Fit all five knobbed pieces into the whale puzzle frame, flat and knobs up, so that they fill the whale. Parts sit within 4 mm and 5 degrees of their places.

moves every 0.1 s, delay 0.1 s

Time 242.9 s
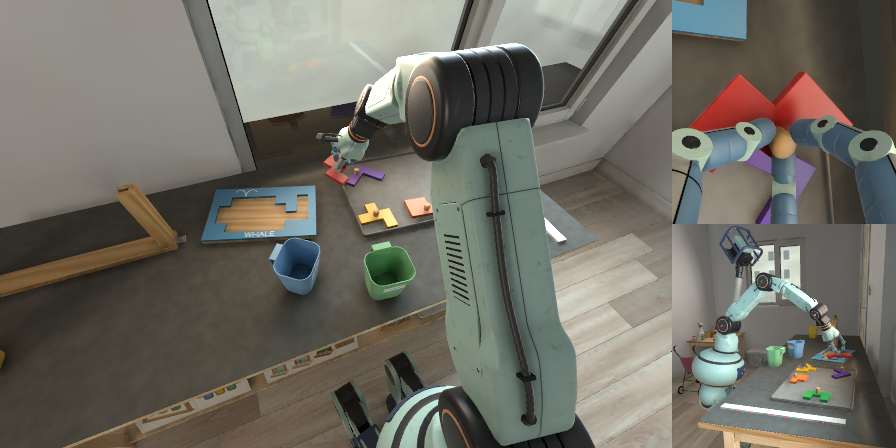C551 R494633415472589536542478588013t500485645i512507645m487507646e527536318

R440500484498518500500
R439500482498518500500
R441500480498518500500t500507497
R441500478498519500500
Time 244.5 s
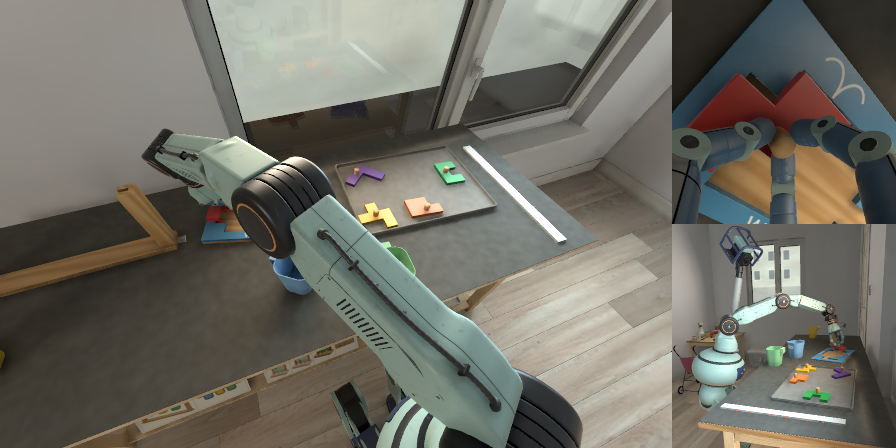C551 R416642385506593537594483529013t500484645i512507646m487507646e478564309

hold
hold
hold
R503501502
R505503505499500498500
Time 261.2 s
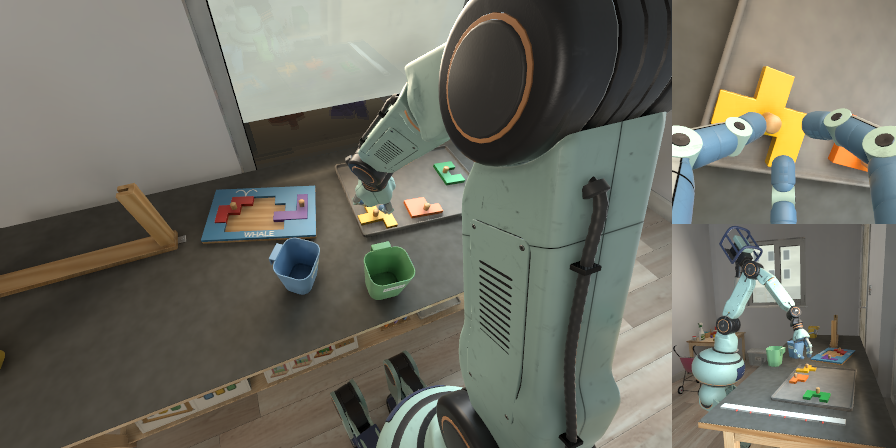C551 R523638378516590541597478510030t500477647i520511647m480511646e527518295

R500509500
hold
hold
hold
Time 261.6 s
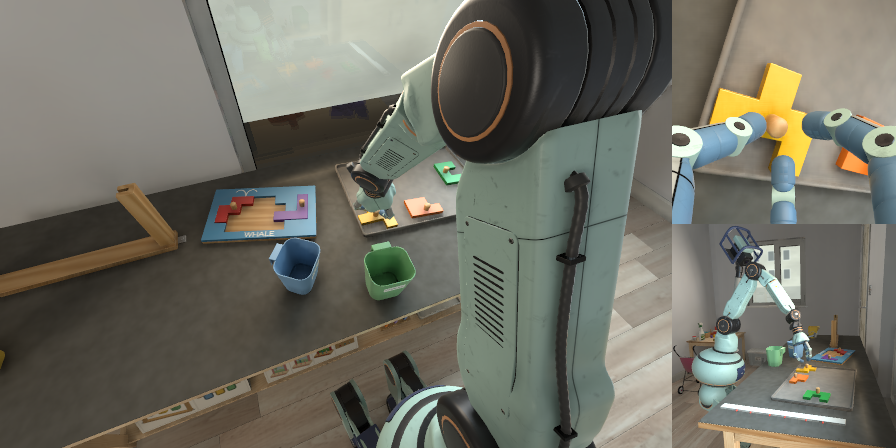C551 R523642378516590541597478510030t500477647i520511647m480511646e526520298

R501506502
R503513503
R502516503
R501515501
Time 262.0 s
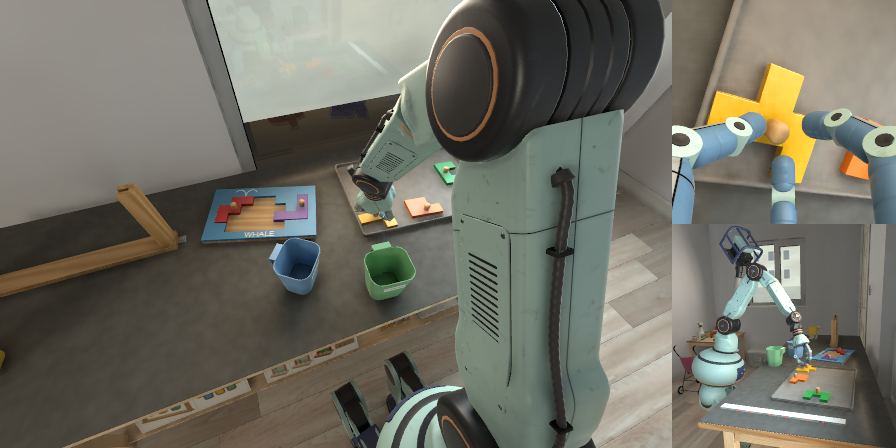C551 R524645379516590541597478510030t500477647i520511647m480511646e526521300

R500509500
hold
hold
R500500500
Rt500506500i495498500m504498501
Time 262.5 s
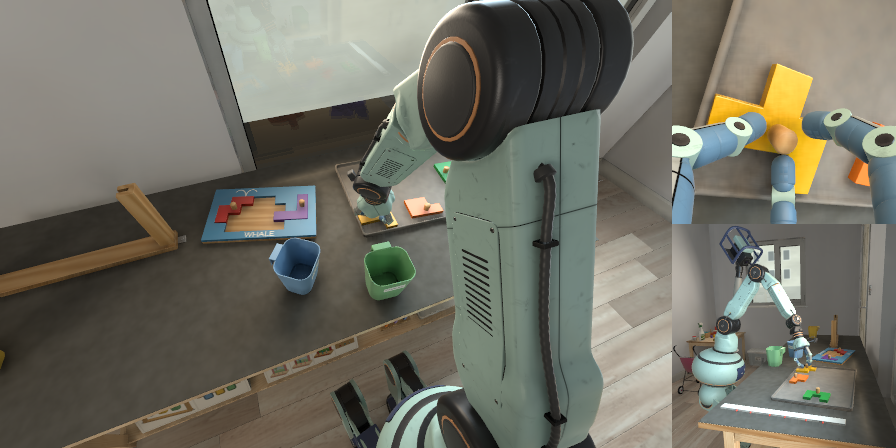C551 R524649379516590541597478510030t500477647i520511647m480511646e525523303

R500502500
R500503501t500506500i495498500m504498500
Rt500506500i495497500m505497500
Rt500499500i496497500m505497500
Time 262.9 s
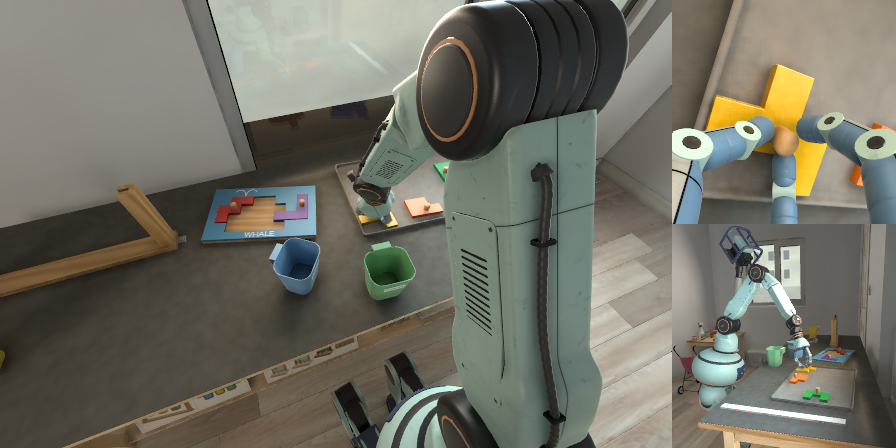C551 R524649379516590541597478510019t500484647i515509647m484509647e525523303

Rt500498500i498498500
Rt500504499i496498498m503498498
Rt500510496i490495494m508495495
Rt500513494i485492491m514492491
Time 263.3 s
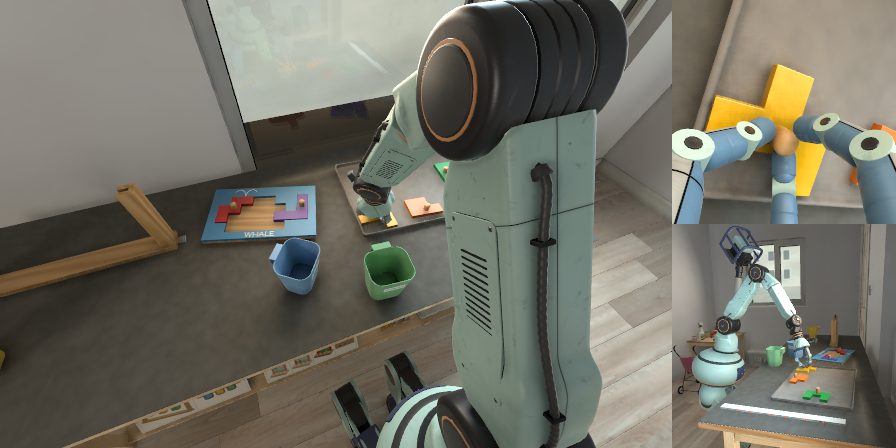C551 R524649379516590541597478510016t500484647i514508647m486508647e525523303

Rt500510495i487492492m513492492
R500498500t500508496i490494494m510493494
R500492500t500508497
R500485500i490494495
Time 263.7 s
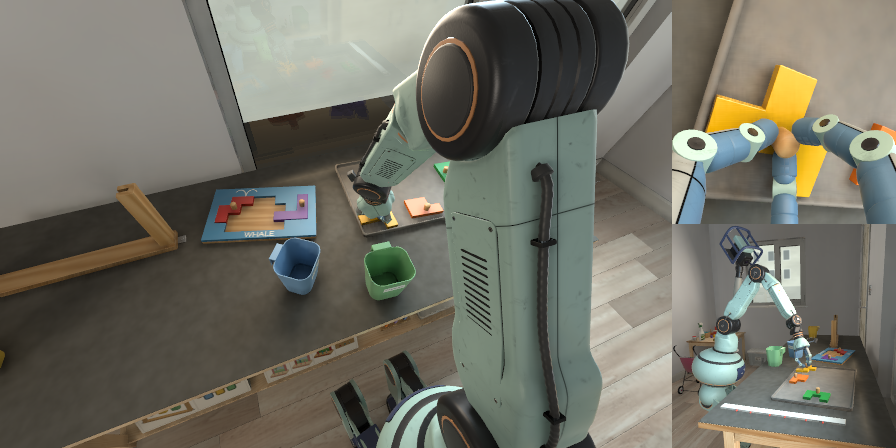C551 R524649379516590541597478510013t500487646i513508646m487508646e525523303

R500478500499500501500m511494494
R500473500498500501500
R500475500498500501500
R500482500498500500500
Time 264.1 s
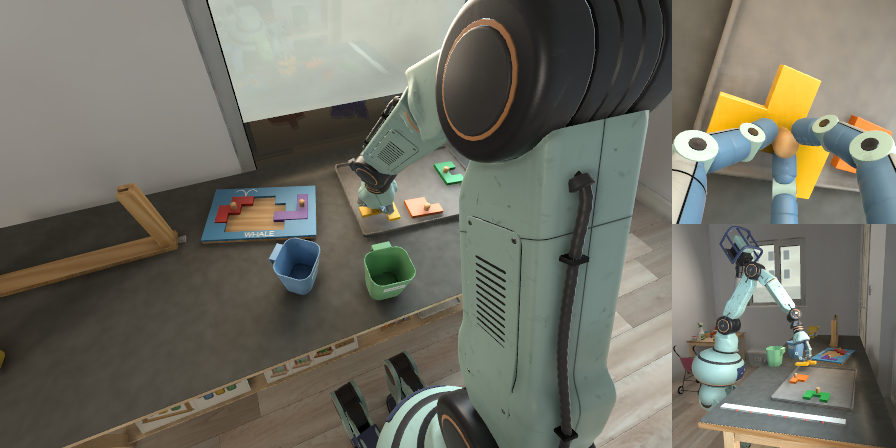C551 R524639379515591540597479511013t500486647i513508646m487508646e527519297

R500490501
hold
hold
hold
R490497501500495500500
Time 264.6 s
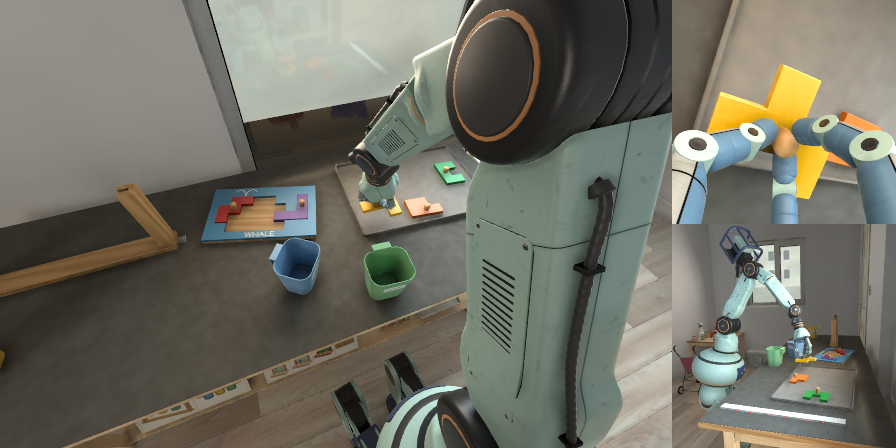C551 R524635379515591538597479511013t500486647i513508646m487508646e528518295

R478495502500490501500
R464494503499484501500
R453494504499478501500t500509496i491495496
R445497505499475501500t500510495i490495495
